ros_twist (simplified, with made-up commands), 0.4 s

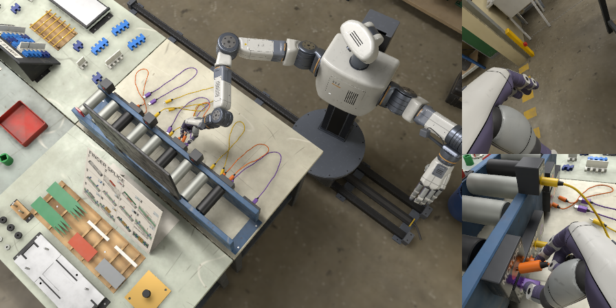R 623 -501 119, 60 -12 -79, -20 -98 0, 15, tips 15 26 124, 15 68 126, 6 44 77, -10 40 66, -21 40 59. L 449 399 417, 0 0 -100, -100 0 0, 96, tips 15 12 123, 21 -106 124, 4 -106 125, -13 -107 122, -28 -104 102. Base. Camera 1171 133 1880, -31 -22 -93, -52 85 -3

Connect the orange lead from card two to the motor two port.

right_twist: {linear: {x: 0.000, y: 0.005, z: -0.004}, angular: {x: 0.00, y: 0.00, z: 0.00}}
right_gripper: {position: 0.015}
right_thumb: {thumb_x: 0.000, thumb_y: 0.000, thumb_z: 0.000}
right_index: {index_x: 0.000, index_y: 0.000, index_z: 0.000}
right_middle: {middle_x: 0.000, middle_y: 0.001, middle_z: -0.002}
right_ring: {ring_x: 0.000, ring_y: 0.000, ring_z: 0.000}
right_little: {little_x: 0.000, little_y: 0.000, little_z: 0.000}
left_twist: {linear: {x: 0.000, y: 0.000, z: 0.000}, angular: {x: 0.00, y: 0.00, z: 0.00}}
left_gripper: {position: 0.096}
left_thumb: {thumb_x: 0.000, thumb_y: 0.000, thumb_z: 0.000}
left_index: {index_x: 0.000, index_y: 0.000, index_z: 0.000}
left_middle: {middle_x: 0.000, middle_y: 0.000, middle_z: 0.000}
left_ring: {ring_x: 0.000, ring_y: 0.000, ring_z: 0.000}
left_little: {little_x: 0.000, little_y: 0.000, little_z: 0.000}
cmd_vel: {linear: {x: 0.000, y: 0.000}, angular: {z: 0.000}}
